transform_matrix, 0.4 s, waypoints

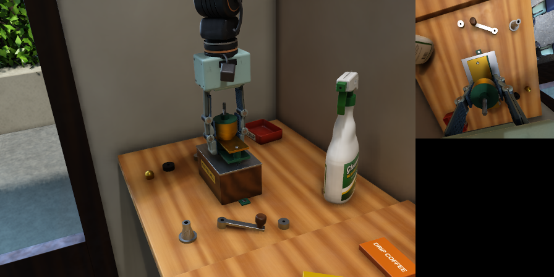R 543 63 105, -1 0 -100, -99 10 1, 48. Base. Camera 194 -598 466, 38 82 -43, 89 -45 -7
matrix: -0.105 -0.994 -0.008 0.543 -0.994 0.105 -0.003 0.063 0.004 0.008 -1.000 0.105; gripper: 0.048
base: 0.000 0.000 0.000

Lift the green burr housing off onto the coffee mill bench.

matrix: -0.105 -0.995 -0.004 0.539 -0.995 0.105 -0.003 0.064 0.004 0.004 -1.000 0.234; gripper: 0.037
